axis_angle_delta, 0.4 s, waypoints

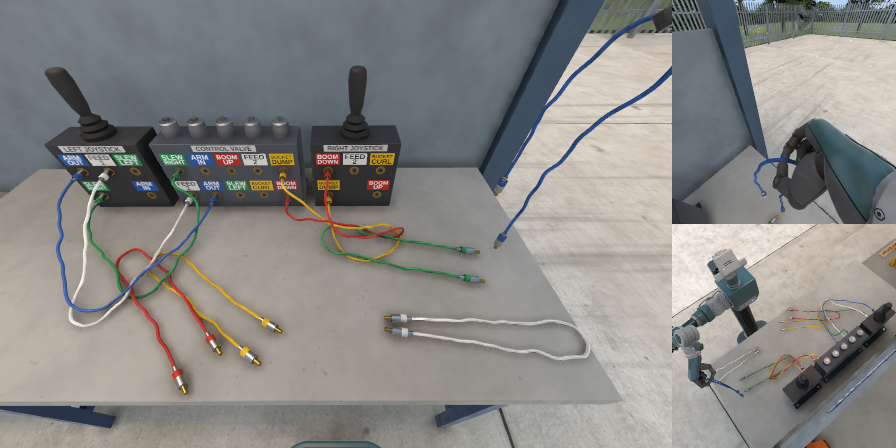R 500 -378 446, 54 24 -81, 39 -92 -2, 0, tips 19 36 106, 19 52 108, 6 45 63, -11 43 56, -22 42 51. Base. Head 0 47. Camera 132 -5 518, 68 0 -73, 0 -100 0

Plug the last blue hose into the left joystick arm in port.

position: -4.3 8.8 1.5; rotation: 0.30 -0.58 0.75 8.4; thumb: 0.0 1.4 -0.8; index: 0.2 -1.4 -0.9; middle: 0.0 0.0 0.1; ring: 0.0 0.0 0.0; little: 0.1 0.0 0.1
base: 0.0 0.0 0.0
